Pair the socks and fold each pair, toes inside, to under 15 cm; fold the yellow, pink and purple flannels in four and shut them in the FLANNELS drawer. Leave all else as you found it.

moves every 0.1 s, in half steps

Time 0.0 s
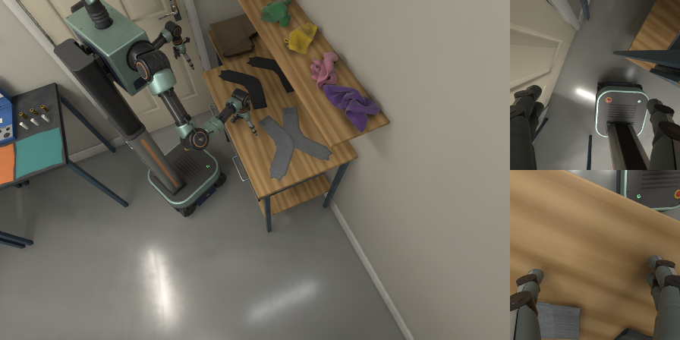C564 R466832479500600500428500569126t500425646i512574647m488574647e419762416 L369832606500600500572500431126t500575645i512426647m488426647e314778548

R497498499 L497498499
E510496
E535487
E569473
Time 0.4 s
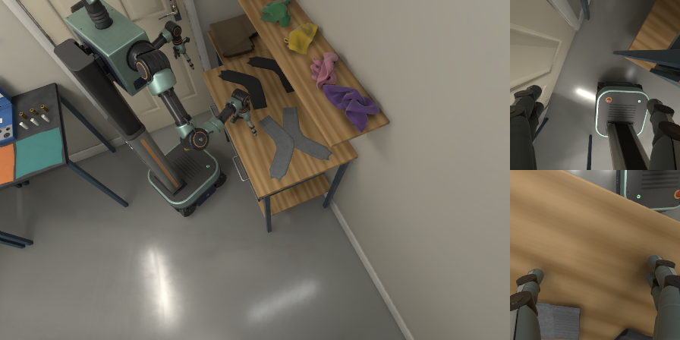C564 R466832479500600500428500569126t500425646i512574647m488574647e419762416 L369832606500600500572500431126t500575645i512426647m488426647e314778548

E601461
E621453
E621453
E604460
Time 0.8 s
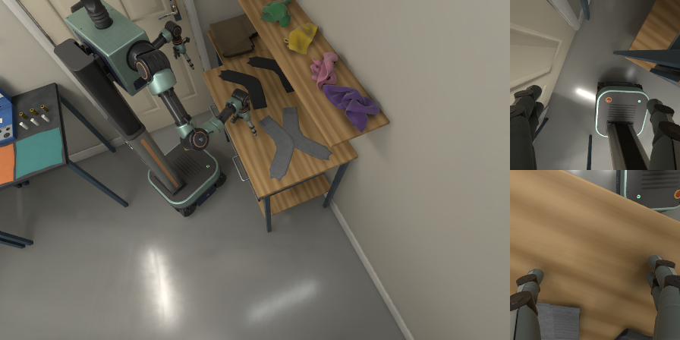C564 R466832479500600500428500569126t500425646i512574647m488574647e419762416 L369832606500600500572500431126t500575645i512426647m488426647e314778548

E571473
hold
hold
hold
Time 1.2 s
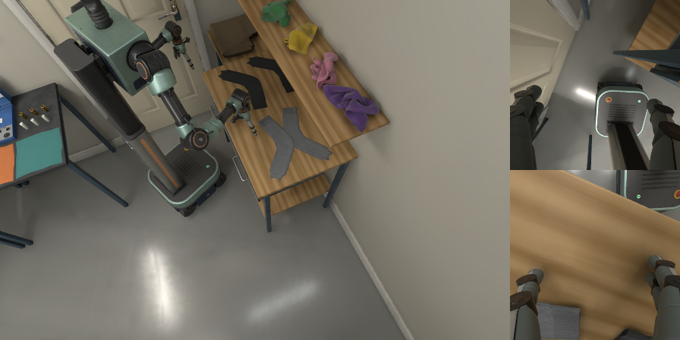C564 R466832479500600500428500569126t500425646i512574647m488574647e419762416 L369832606500600500572500431126t500575645i512426647m488426647e314778548

hold
hold
hold
R500474500 L476476499
R502450500 L455452499
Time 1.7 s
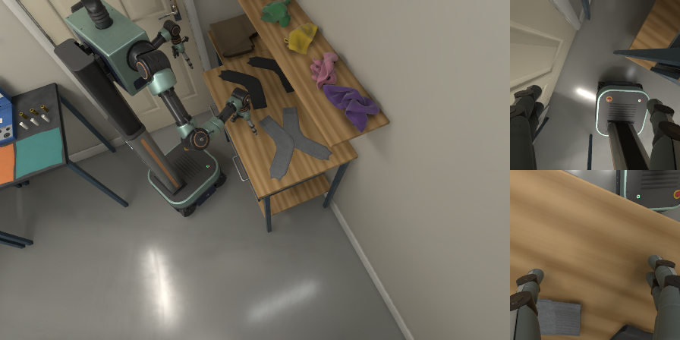C564 R467828479500600500428500569126t500425646i512574647m488574647e420761416 L366829606500600500572500431126t500575645i512426647m488426647e313778548

R500438498 L443440499
R498440498 L441440500
R500446498 L435446508
R500450498 L430450515
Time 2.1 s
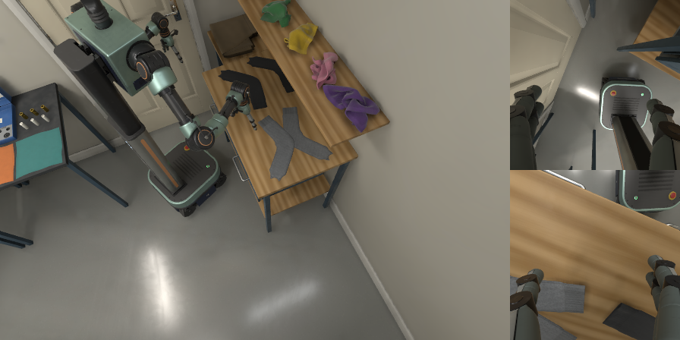C564 R467817479500600500428500569126t500425646i512574647m488574647e428753410 L354817606500600500572500431126t500575645i512426647m488426647e299778553

R500452500 L427454520
R500450500 L425452520
R500450498 L427452520
R503452496 L429452520
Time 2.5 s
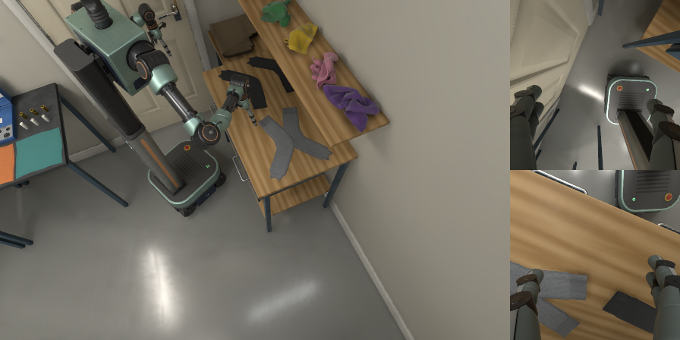C564 R468807479500600500428500569126t500425646i512574647m488574647e436742406 L338807611500600500572500431126t500575645i512426647m488426647e276768567

R502458498 L438460516
R502464498 L446464514
R500470498 L453468511
R498482498 L473480505
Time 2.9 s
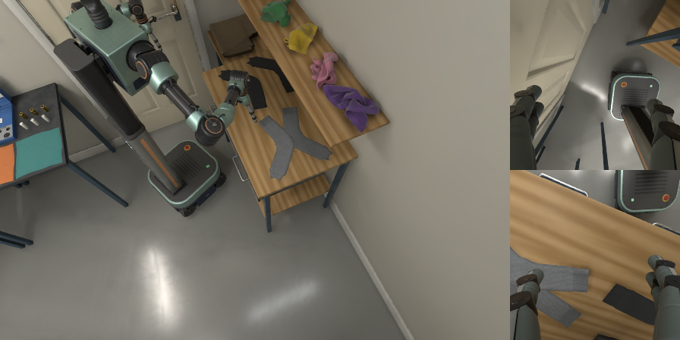C564 R468800479500600500428500569126t500425646i512574647m488574647e443731404 L328800614500600500572500431126t500575645i512426647m488426647e256745582

L490492500
hold
R500498498 L498498500
hold
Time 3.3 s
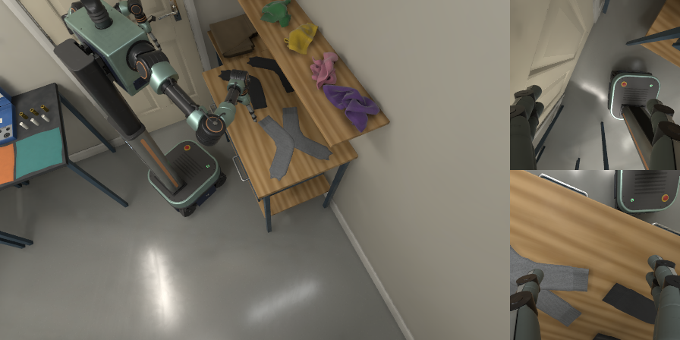C564 R468799479500600500428500569126t500425646i512574647m488574647e444729404 L328800614500600500572500431126t500575645i512426647m488426647e254740584

B500499499
B499495492
B497486478
B494474461
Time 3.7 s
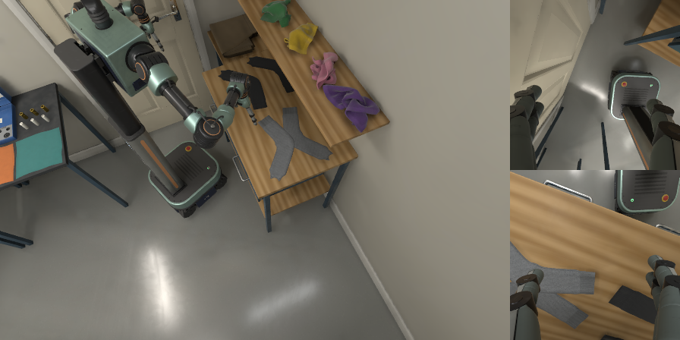C564 R469799471500600499431501572126t500425646i512574647m488574647e443729399 L334800612500600499569499428126t500575645i512426647m488426647e258740585

B491465447
B489459437
B488454429
B488454429
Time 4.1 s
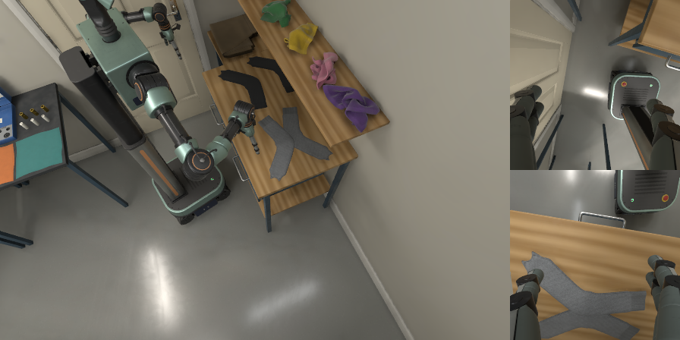C564 R474800429500600500446500584126t500425646i512574647m488574647e435728367 L368799593500600500554500416126t500575645i512426647m488426647e285740582

B488456431
B489462439
B491468449
B494476462
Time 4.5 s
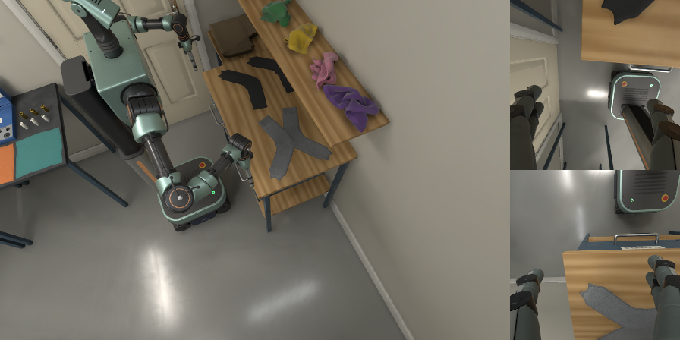C564 R470800392500600500461499592126t500425646i512574647m488574647e420728336 L393799572500600500539500408126t500575645i512426647m488426647e312740575

B497486478
hold
hold
hold
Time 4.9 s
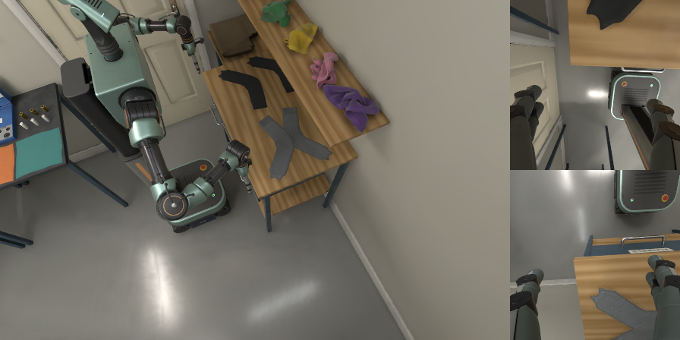C564 R469799388500600500463500593126t500425646i512574647m488574647e416729330 L397800569500600500537500407126t500575645i512426647m488426647e317740573

hold
hold
hold
hold
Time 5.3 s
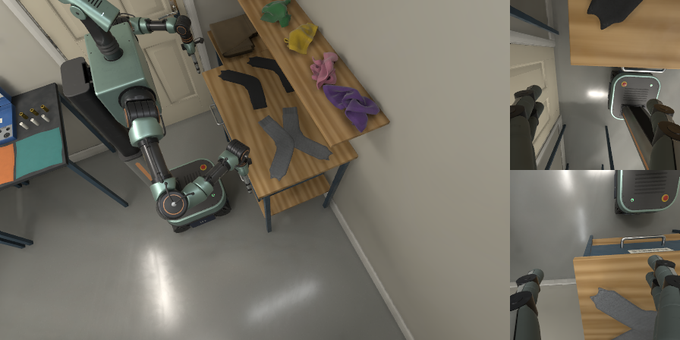C564 R469799388500600500463500593126t500425646i512574647m488574647e416729330 L397799569500600500537500407126t500575645i512426647m488426647e317740573

hold
hold
E501500
E516505
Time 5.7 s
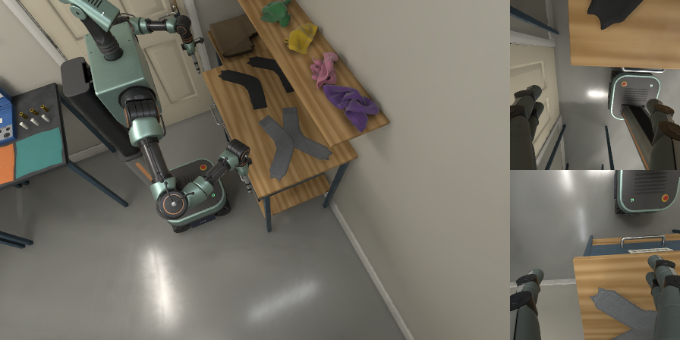C564 R469799388500600500463500593126t500425646i512574647m488574647e416729330 L397800569500600500537500407126t500575645i512426647m488426647e317740573

E545513
E578522
E602529
E610531
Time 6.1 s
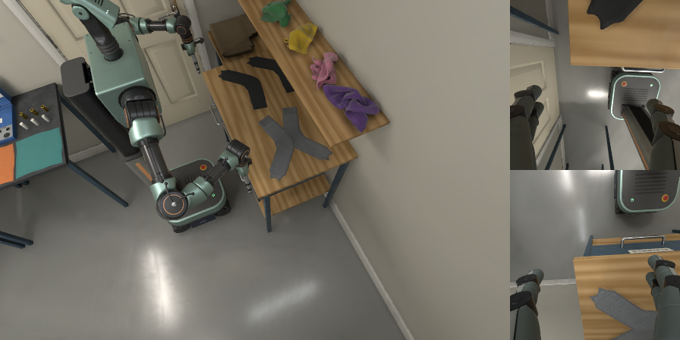C564 R469799388500600500463500593126t500425646i512574647m488574647e416729330 L397800569500600500537500407126t500575645i512426647m488426647e317740573

E598528
E567519
hold
hold
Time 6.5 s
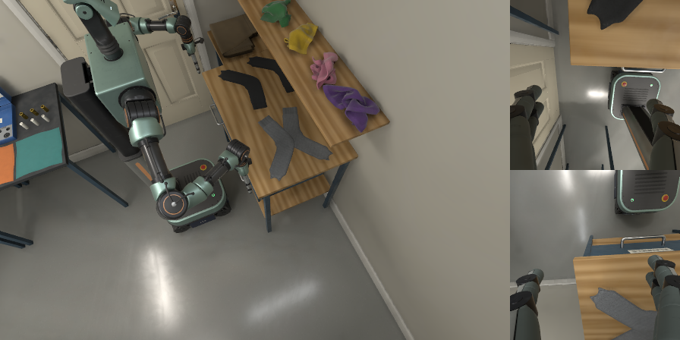C564 R469799388500600500463500593126t500425646i512574647m488574647e416729330 L397800569500600500537500407126t500575645i512426647m488426647e317740573

hold
hold
hold
hold
R500502517501514498500t500502500i500498500m500498500 L511502489501506498500t500497500i500503500m500503500
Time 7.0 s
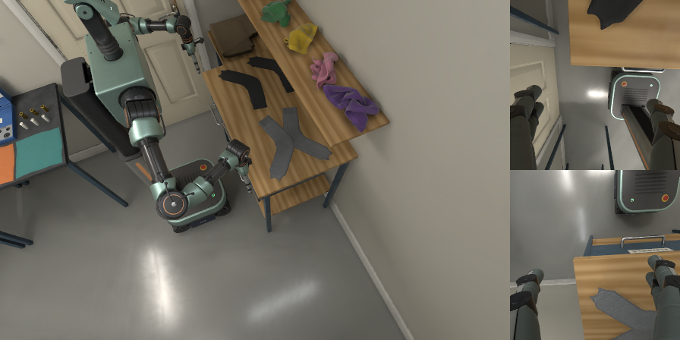C564 R469799388500600500464500593126t500425646i512574647m488574647e416729330 L397800569500600500537500407126t500575645i512426647m488426647e317740573

R501506535503526499500t500511500i500489500m500489500 L524506477501512498500t500489500i500511500m500511500
R504508545503532499500t500512500i500488500m500488500 L533508472503516499500t500488500i500512500m500512500
R504508543503534499500t500510499i500489499m500489499 L533508472503516497500t500490500i500511500m500511500
R504508545503534499500t500507499i500490499m500490499 L530508473503516497500t500493500i500511500m500511500
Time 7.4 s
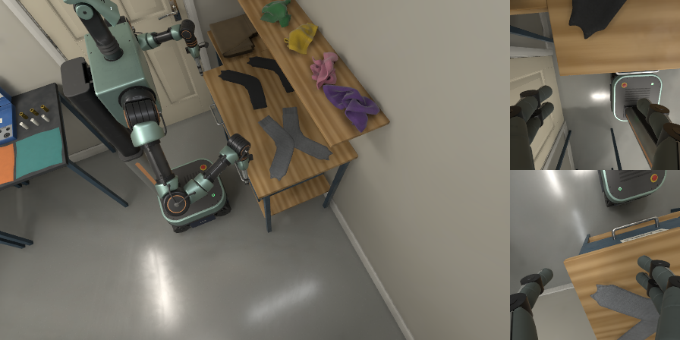C564 R470801398501600502487498599104t500438646i512559647m488559647e411750342 L404802564502600502526501403104t500562646i512440647m488440647e324758560

R502508544503532499500t500506500i500489500m500489500 L530508473503516499500t500494500i500511500m500511500
R502508544503532497500t500506500i500488500m500488500 L530508473501516498500t500494500i500511500m500511500
R502508544503532497500t500506500i500488500m500488500 L531508471501516496500t500494500i500511500m500511500
R502506544503532499500t500508500i500488500m500488500 L530506473503514497500t500493500i500511500m500511500
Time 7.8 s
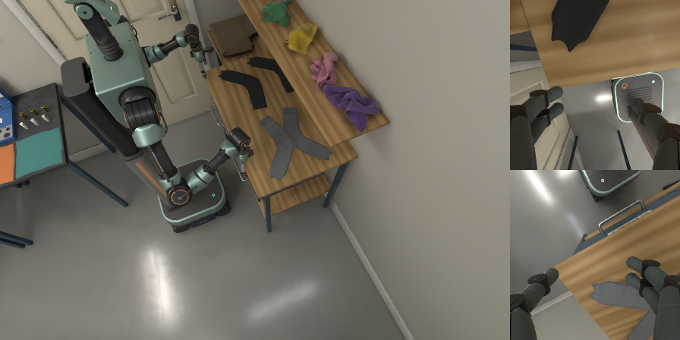C564 R471803407503600504510496599083t500446645i512545646m488545646e408764357 L411804558504600502514502401083t500554646i512454647m488454647e333769546

R502506544503534499500t500508500i500488500m500488500 L533506472503514499500t500492500i500511500m500511500
R502508544503532499500t500509500i500488500m500488500 L532508474503516499500t500491500i500512500m500512500
R502508544503532499500t500509500i500495500m500495500 L530508473503516497500t500491500i500510500m500510500
R503506546503532497500t500509500i500495500m500495500 L530508473501516496500t500491500i500505500m500505500
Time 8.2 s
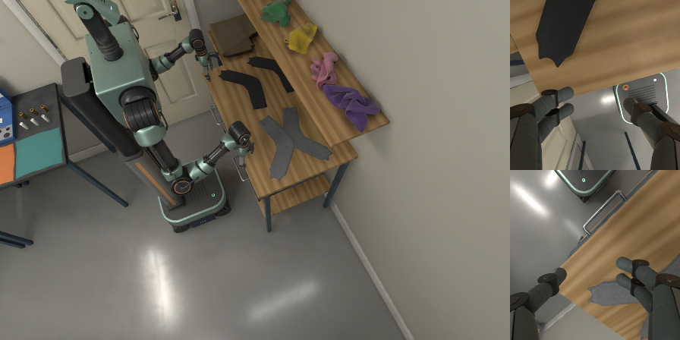C564 R472805417504600505534493594061t500456646i512534647m488534647e405773373 L418805552505600504503504400060t500544646i512467647m488467647e342776532

R502506544503532497500t500510500 L530508473501516496500t500491500i500503500m500503500
R502508544503532499500t500502500 L531508476503516497500t500497500
R504508543503532499500t500508499i500491499m500491499 L532506474503516497500t500495499i500506499m500506499
R504508545503532499500t500505500i500499500m500499500 L530506473501516498500i500501500m500501500
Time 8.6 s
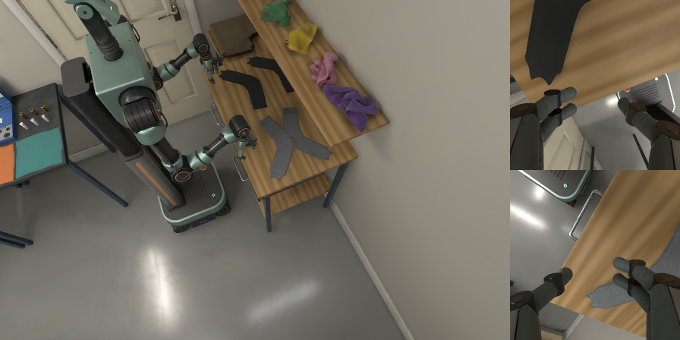C564 R473807426507600506555491583047t500465645i512528646m488528646e403777389 L425807547507600504491505401049t500537646i512470647m488470647e350778520

R502508544503532499500 L530508473501514498500t500495500
R502506544503532497500 L530508473503514497500t500493499i500504499m500504499
R503506542503532497500 L530508473503516497500t500498500i500499500m500499500
R502508544503534499500 L530506473501516496500
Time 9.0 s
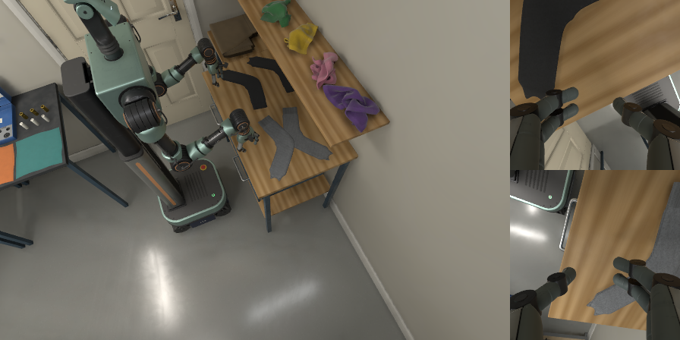C564 R474809436509599506573489567047t500467646i512531647m488531647e400778403 L432809541509599505480507402043t500532645i512471646m488471646e357778510

R504508545503534499500 L533506472501516496500
R504506545503532499500 L529508475503514497500
R503506542503530497500 L526506478503512499500
R500504526501520498500 L514502486501508498500
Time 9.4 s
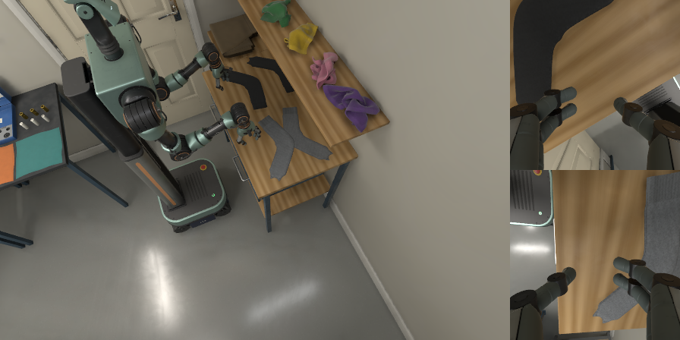C564 R475811445511599506586487549047t500467646i512531647m488531647e397777415 L438811537511599505471508405046t500532645i512469647m488469647e362777502

hold
R497498501
hold
hold
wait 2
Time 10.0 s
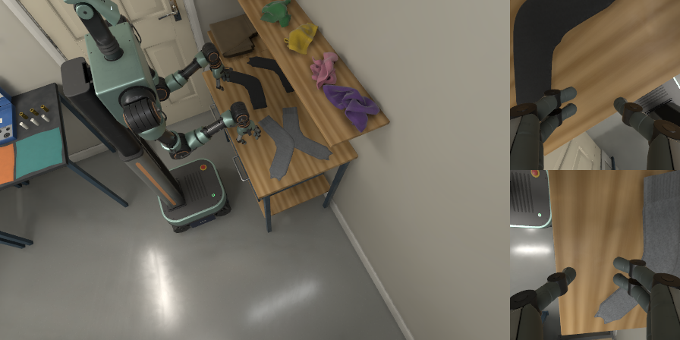C564 R475811445511599505587488548047t500467646i512531647m488531647e397777417 L438811537512599505471508405046t500532645i512469647m488469647e362777502

R497498497 L496498499
hold
L496498499
hold
hold
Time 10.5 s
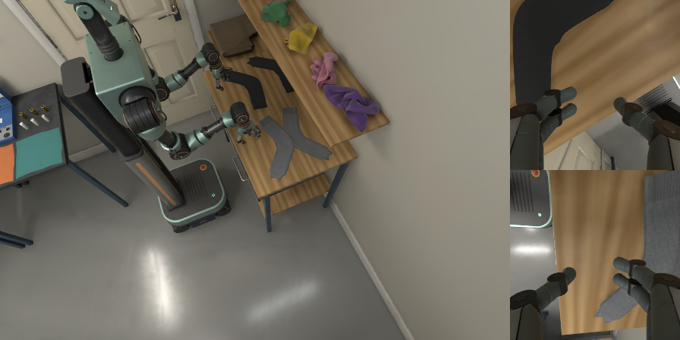C564 R475811445511599505587488548047t500467646i512531647m488531647e397777417 L438811536512599505471508405046t500532645i512469647m488469647e362777502

B502503500
B507510500
B514521499
B522531499
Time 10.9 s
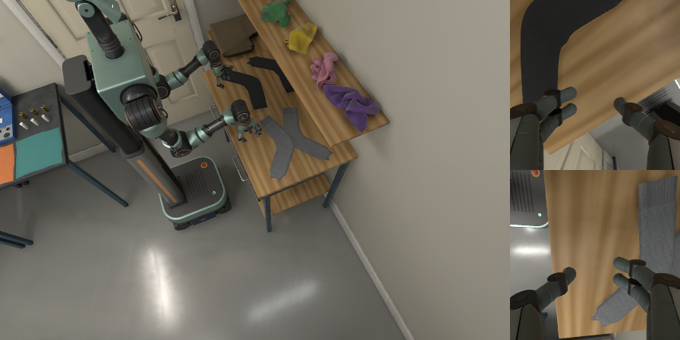C564 R476811450512599506587487548047t500467646i512531647m488531647e398777421 L439810542512599506470509405046t500532645i512469647m488469647e363777507

R500498511 B529541499
R500498511500500500500 B534548500
B537553499
B537554499
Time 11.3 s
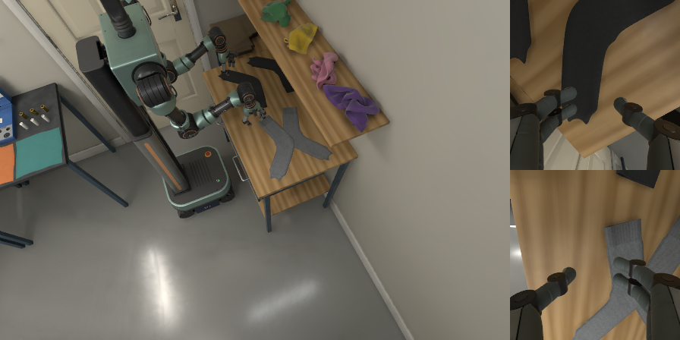C564 R482811476511599506587487547047t500467646i512531647m488531647e403777445 L446811568512599505470508405046t500532645i512469647m488469647e369777530

B535551499
B533547499
B531543499
B525536499
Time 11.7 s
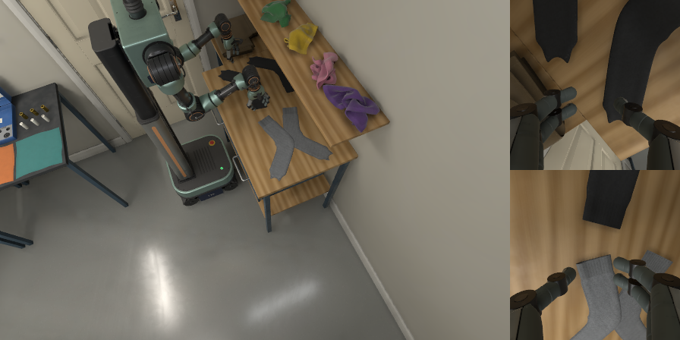C564 R488811499512599505587487547047t500467646i512531647m488531647e409777469 L451811591512599505470508405046t500532645i512469647m488469647e374777554

B518526500
B511516500
hold
hold
